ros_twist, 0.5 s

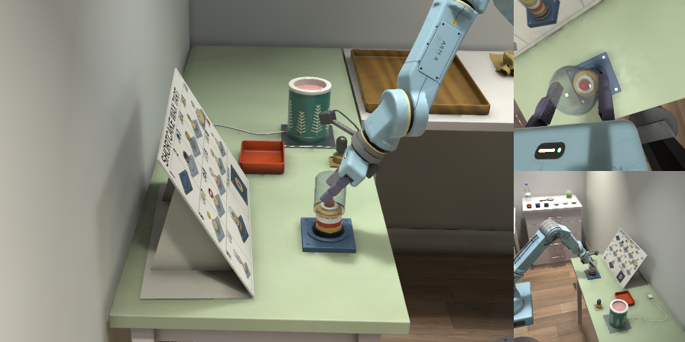R 630 179 108, 59 -13 -80, -22 -98 0, 58. Camera 753 1462 782, 1 -89 -46, -100 -2 1

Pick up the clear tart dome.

twist: {linear: {x: 0.000, y: 0.001, z: -0.024}, angular: {x: 0.00, y: 0.00, z: 0.00}}
gripper: {position: 0.053}
